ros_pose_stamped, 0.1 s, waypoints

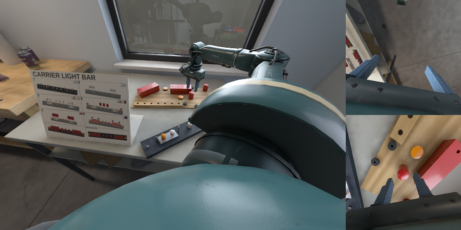R 364 -608 87, 0 0 -100, 100 -8 0, 48. L 482 231 285, 0 0 -100, 0 100 0, 110. Base. Head -52 46. Camera 80 -63 474, 43 -55 -72, -78 -62 0
right_pose: {position: {x: 0.3644, y: -0.6083, z: 0.0872}, orientation: {x: 0.734, y: 0.679, z: -0.003, w: 0.001}}
right_gripper: {position: 0.0478}
left_pose: {position: {x: 0.4823, y: 0.2312, z: 0.2853}, orientation: {x: 0.000, y: -1.000, z: 0.000, w: 0.000}}
left_gripper: {position: 0.1100}
base: {forward: 0.0000, left: 0.0000, turn_left: 0.000}
head: {pan: -0.899, tilt: 0.800}

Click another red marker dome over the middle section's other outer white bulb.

right_pose: {position: {x: 0.3644, y: -0.6083, z: 0.0522}, orientation: {x: 0.739, y: 0.674, z: -0.003, w: -0.001}}
left_pose: {position: {x: 0.4824, y: 0.2315, z: 0.2849}, orientation: {x: 0.000, y: -1.000, z: 0.000, w: 0.000}}
base: {forward: -0.0002, left: -0.0003, turn_left: -0.001}
head: {pan: -0.892, tilt: 0.799}
